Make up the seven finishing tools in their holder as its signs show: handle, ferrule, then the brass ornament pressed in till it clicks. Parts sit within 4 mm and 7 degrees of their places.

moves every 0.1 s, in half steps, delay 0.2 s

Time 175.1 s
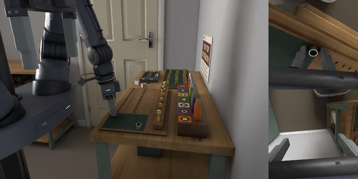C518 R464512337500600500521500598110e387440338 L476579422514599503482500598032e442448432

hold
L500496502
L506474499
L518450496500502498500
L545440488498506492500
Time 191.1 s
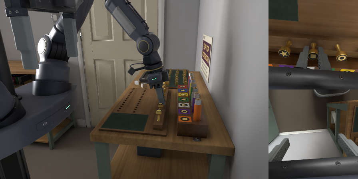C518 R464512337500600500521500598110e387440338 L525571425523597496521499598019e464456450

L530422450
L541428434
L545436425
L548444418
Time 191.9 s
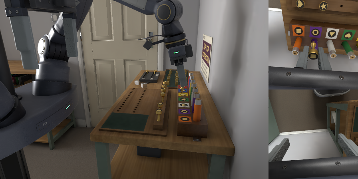C518 R464512337500600500521500598110e387440338 L540544401523597496521499598019e463457442

L528504459
L514506481
hold
hold
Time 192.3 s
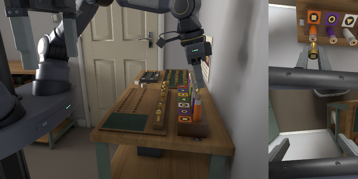C518 R464512336500600500521500598110e386440338 L548543388523597496521499598019e469468432

hold
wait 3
L499498504
hold
hold
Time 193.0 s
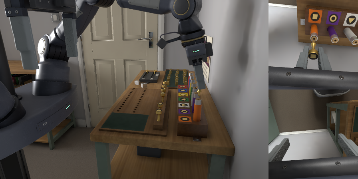C518 R464512336500600500521500598110e386440338 L548543388524597496521499598019e470469432

hold
L496506501
L497512503500500498500
L497514503
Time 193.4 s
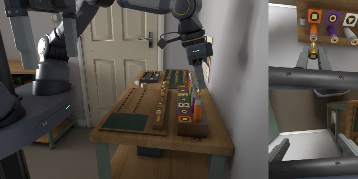C518 R464512337500600500521500598110e386440338 L548543388524597496521499598019e470469432

L498512502
L498516500
L498518502
L497518503
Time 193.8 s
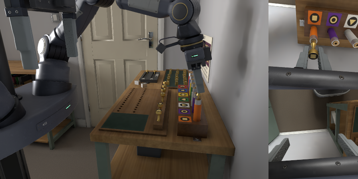C518 R464512337500600500521500598110e386440338 L548546388524597496521499598019e470469432

L497520503
L495520503
L495526503
hold
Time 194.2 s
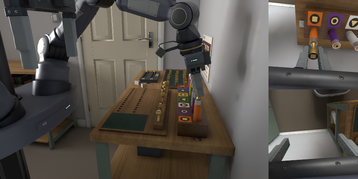C518 R464512337500600500521500598110e386440338 L548549388525597495521500598019e470469431

hold
L497514503
L498502502
L498496502
L497490503
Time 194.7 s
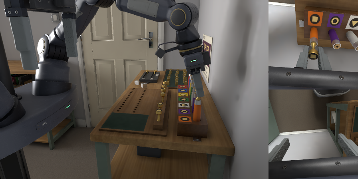C518 R464512337500600500521500598110e387440338 L548549388526597495521500598019e470469431

L497488503
hold
hold
hold
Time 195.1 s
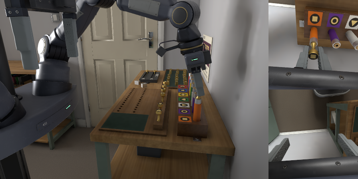C518 R464512336500600500521500598110e386440338 L548548388524597495521499598019e470469431

L498502502
L498506502500500500513
L498506502
hold
hold
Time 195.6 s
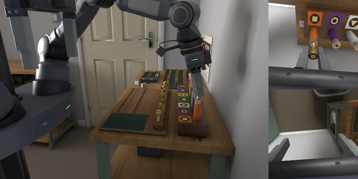C518 R464512336500600500521500598110e386440338 L548549388524597495521500598019e470470431

hold
hold
L495498503
L475494507
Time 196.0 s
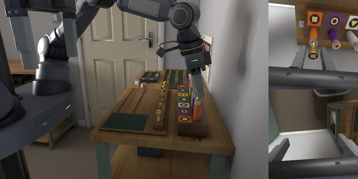C518 R464512337500600500521500598110e386440338 L548549388524597495521499598032e470470431

L454488514
L441488537
L442496564
L454504582
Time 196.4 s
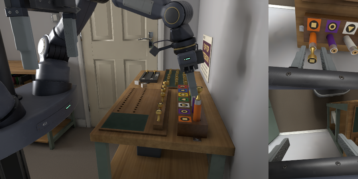C518 R464512336500600500521500598110e386440338 L542548390525597495521499598032e467465433

L463512592
L472516596
L477520599500500502500
L482522598
